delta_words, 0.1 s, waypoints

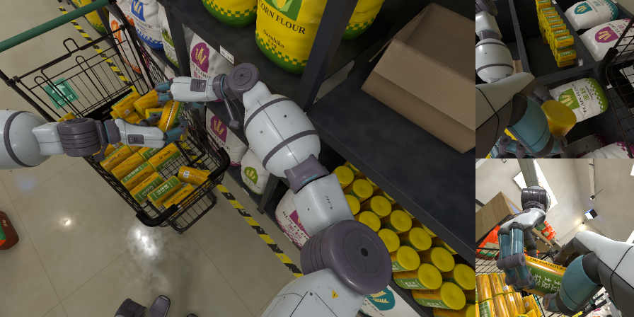R -179 598 496, -50 81 32, -86 -51 -6, 51, tips 21 23 153, 29 95 155, 5 93 155. L -203 641 460, 37 40 84, -91 -2 41, 49, tips 22 -23 153, 30 -90 154, 6 -93 154. Base. Camera 1675, 1 89 46, 100 -2 0

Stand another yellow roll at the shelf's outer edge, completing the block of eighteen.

R right 0 tipaway 0 close 15t501522496i500487498m500491498 L right 0 tipaway 0 open 2t500501500i500499500m500499500 B500500500
